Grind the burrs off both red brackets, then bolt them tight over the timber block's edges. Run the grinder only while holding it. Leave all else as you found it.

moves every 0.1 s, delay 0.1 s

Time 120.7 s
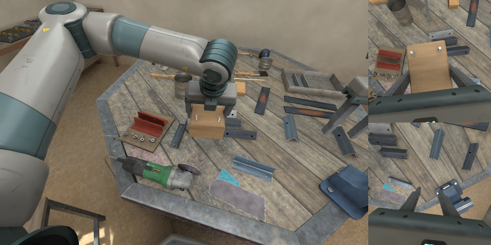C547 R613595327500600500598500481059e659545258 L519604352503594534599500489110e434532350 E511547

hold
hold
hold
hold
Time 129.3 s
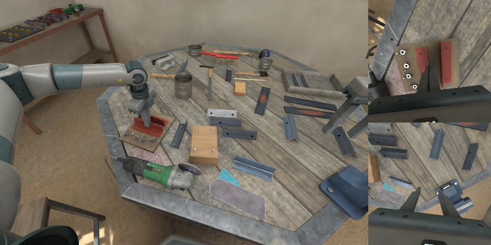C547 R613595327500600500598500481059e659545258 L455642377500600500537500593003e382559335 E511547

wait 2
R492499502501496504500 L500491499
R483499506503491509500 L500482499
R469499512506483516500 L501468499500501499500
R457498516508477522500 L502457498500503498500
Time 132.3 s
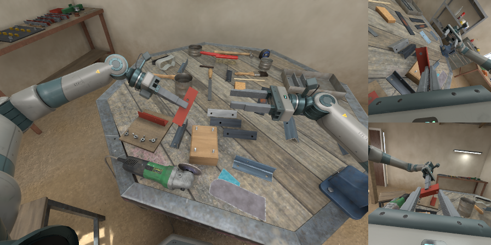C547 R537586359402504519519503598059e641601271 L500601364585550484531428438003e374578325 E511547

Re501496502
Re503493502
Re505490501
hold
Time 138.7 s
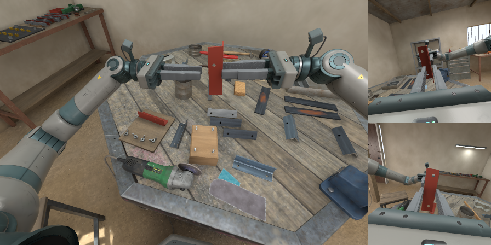C547 R526563360403518519520508598040e642576285 L507566360598498481481502402022e384602321 E511547

R487535493470508479500 L469540515511501531500
R485539492467511477500 L469543515512501533500
R485540492466514475500 L468544516512501534500
R485540491467517474500e478437529 L468544516512502535500
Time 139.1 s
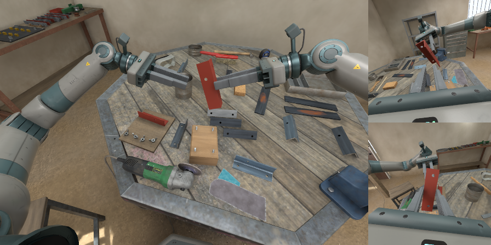C547 R521576358414547517535534587040e641558290 L498579365592534482478507403022e378589324 E511547

R486540492468520474500e470438532 L467543517512502535500
R487540491470522474500 L466542517512503535500
R487539492472525473500 L465542517511503535500
R488538491475526473500 L465541517511503536500
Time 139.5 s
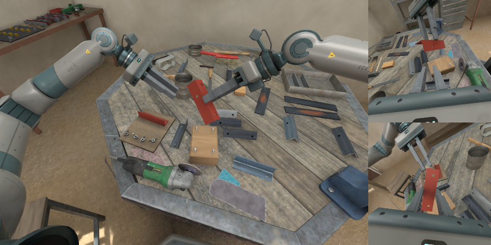C547 R516590356436576512565545561040e631538301 L487594371572568486472510404022e378578328 E511547

R488537491477528472500 L465540517511504536500
R488536491480529472500 L464539517510504536500
R488535491482531472500 L464538517510504535500
R489535491485531472500 L463537517509504535500e522482517
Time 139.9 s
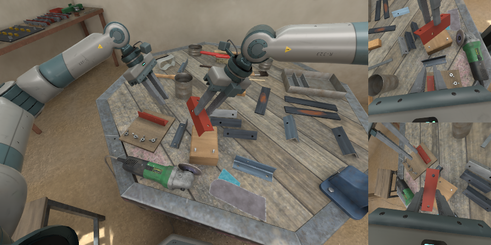C547 R512602353467594507592530526040e610524312 L475607377539592492465507407022e384571334 E511547

R490535491488530473500 L463536517508504533500
R492534492491525477500 L464536517507504529500
R494534494495518483500 L466536517505503522500
R496531496497511489500e464507513 L471533515504502514500
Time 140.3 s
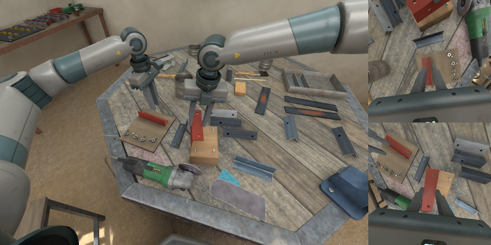C547 R509614351495600501600505495040e587519320 L464620383507600499459502409022e389567337 E511547

R499526497 L477528512502501508500
R500518498 L485519508
L492510504
hold
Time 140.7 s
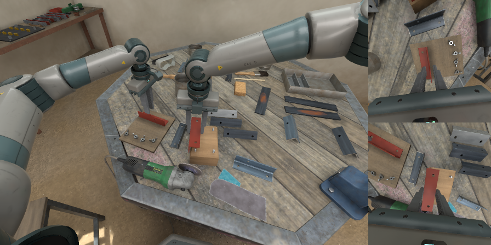C547 R509622350500600500600500490040e582521322 L457628386500600500458500409022e389569337 E511547

hold
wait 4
R502497499
hold
hold
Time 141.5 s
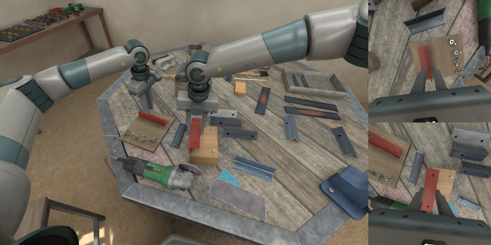C547 R509622350500600500600500490040e582522322 L457628386500600500458500409022e389570337 E511547

hold
hold
R500501499501500500500 L501503499
R499505499 L501508499500501500500
R499511498 L502517499
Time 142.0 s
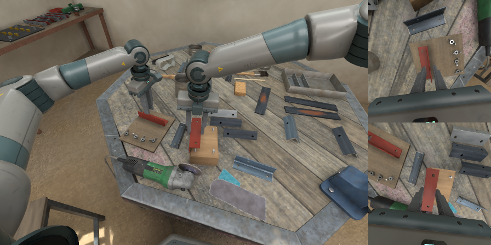C547 R509623350500600500600500490040e582522323 L457629386500600500458500409022e389570337 E511547

R500514499501500500500 L502523499
R500514499 L502527499
R501511499 L501527499
L500522499
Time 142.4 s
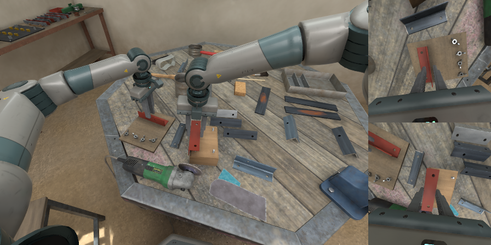C547 R509627350501600501600500490040e581524323 L458637386500600500457500410022e389574336 E511547

R501502498 L500515499
L501508499
hold
hold
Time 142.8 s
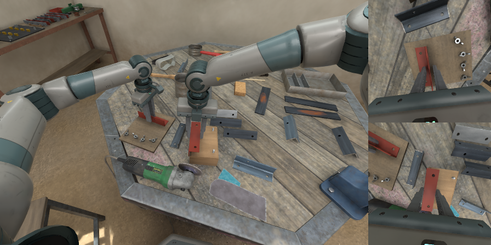C547 R509628350501600501600500490040e581525324 L458642386500600500457500410022e389576336 E511547

hold
L501498499500500500478
hold
hold
hold
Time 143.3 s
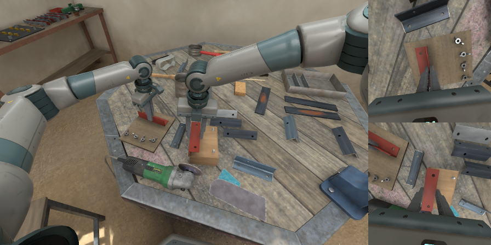C547 R509628350501600501600500490040e581525324 L458642386500600500457500410003e389576336 E511547

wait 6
R501499499
R501500499
R501502499500500501500
R501503499
R501504499
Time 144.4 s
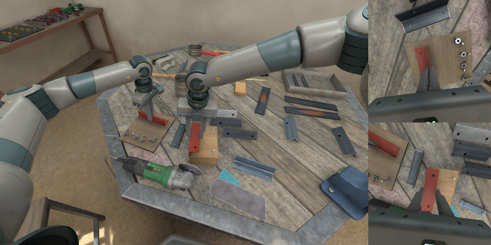C547 R509629350500600501600500490040e582526324 L458642386500600500457500410003e389576336 E511547

R501504499
R501503499
hold
R501500499
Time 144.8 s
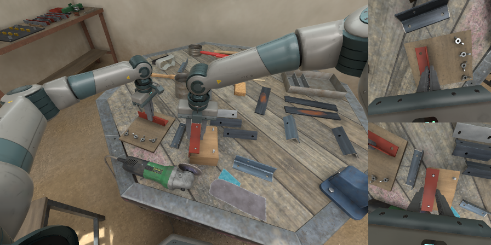C547 R509631350500600501600500490040e582527324 L458642386500600500457500410003e389576336 E511547

hold
hold
hold
R500499498
R500500498
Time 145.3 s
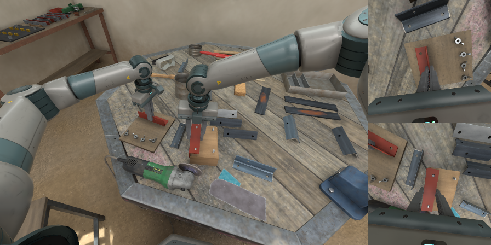C547 R509631350500600501600500490040e582527324 L458642386500600500457500410003e389576336 E511547

R500503498
R501504499 L501496499
R501504499 L501490499
R501503499500500500512 L501481499
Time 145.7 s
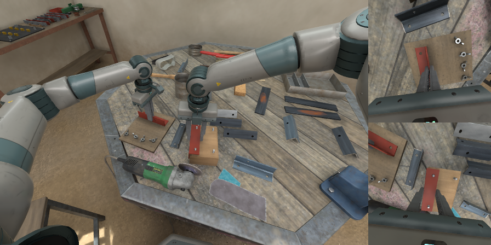C547 R509633350500600501600500490040e582528324 L458641386500600500457500410003e389576336 E511547

L501467498
R500498498 L503455497500500498500
R501491498 L510448494499499493500
R501481499501499501500 L519446491498498487500
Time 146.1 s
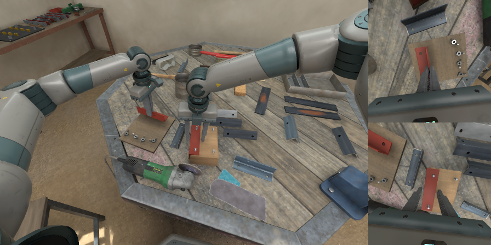C547 R509633350500600501600500490052e581528324 L459629386502600500457501410003e389571336 E511547

R503467500502496504500 L531448485495497478500
R505456500503492508500 L541450480494496471500
R510450502505485514500 L548451477492495466500
R513449503508478521503e566496474 L551451475491495464500
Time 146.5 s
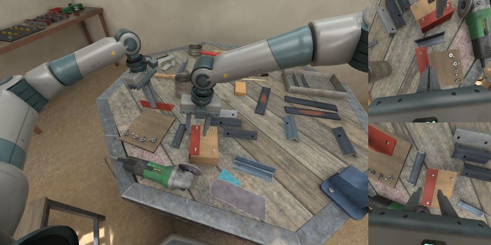C547 R510621351492600503600508498052e590523321 L470614381530595495462507408003e385570334 E511547

R517449505511472526500 L552450475490495463500
R519450505515469529500 L552449475489495463500
R520450506518468529500 L551448475488496463500
R521450506521469529500 L550447475488496463500
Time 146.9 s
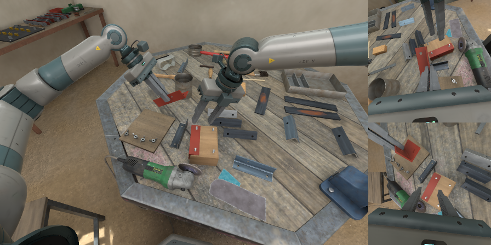C547 R515605353461592509588534533055e617527309 L486598373565575487471510405003e380576330 E511547

R521449506525470529500 L549447476488496462500
R521449506527472529500 L548446476488497462500
R522448506530474529500 L547446476487497463500
R523447505532476528503 L546445476487498463500
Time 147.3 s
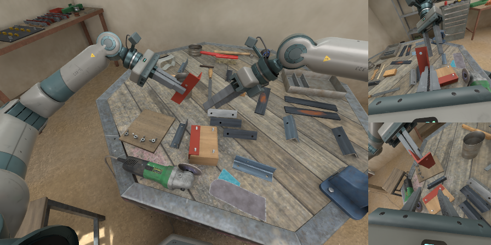C547 R522588355430570515558543569055e637543295 L502581366590540483478508403003e381587327 E511547

R524446505534479528500 L544447477487499464500
R524446506536482527500 L540449478487499466500
R524446506537485527500 L532457482489500471500
R523449505536488525500 L523467486492500478500
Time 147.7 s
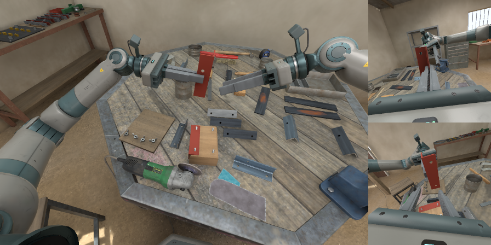C547 R529571357410539518529525592058e646562283 L516565359598501481481502402003e389602325 E511547

R520457504530492522500 L513480492495500486500e518521497
R515467502523495517500 L506489495
R509479501514497511500
hold
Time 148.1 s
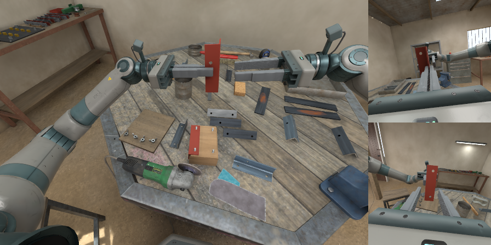C547 R535560359403514519520502598058e647575279 L519560357598488481481500402003e393607324 E511547

hold
R499498499501500501500
hold
hold
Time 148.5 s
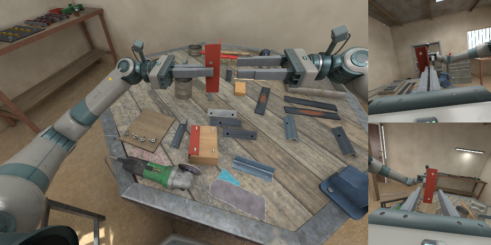C547 R536559359403512519519500598058e646576279 L519560357597488481481500402003e393607324 E511547

hold
hold
R497500499 L499499499
hold
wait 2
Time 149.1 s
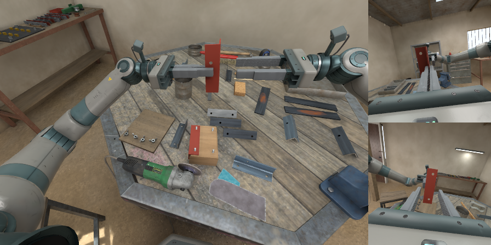C547 R535559359403512519519500598058e646577279 L519560357598488481481500402003e393607324 E511547

R499499498
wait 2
R495500500
R490500501e496499507
R482501503e492498513
R476501504500500501500
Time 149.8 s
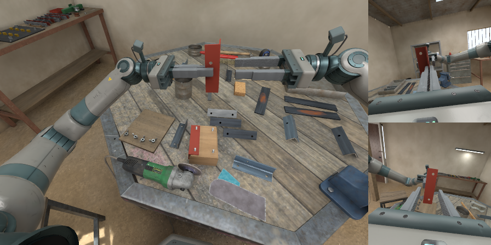C547 R533559359403512519519500598058e645576280 L519560357598488481481500402003e393607324 E511547

R474502504 L499499498501500499500
R475501503
R481501502
R487500501500500500500 L500498499
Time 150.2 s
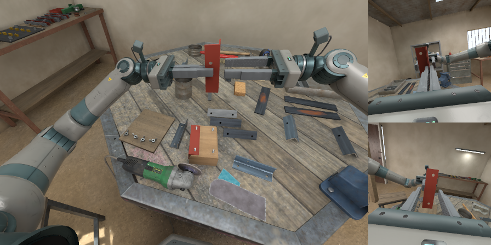C547 R525560361402511519519500598058e642577285 L519561357597488481481501402003e393607324 E511547

R492500500
hold
hold
R500499499
